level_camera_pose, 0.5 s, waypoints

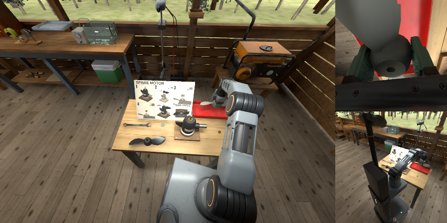R 367 642 560, 0 100 0, -8 0 -100, 57. Base. Head 17 53. Camera 752, 0 80 60, 100 0 0
R592661390500600500492500400057 B500500500 E500500

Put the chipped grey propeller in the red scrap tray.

R592670391500600501494501400047 E499500
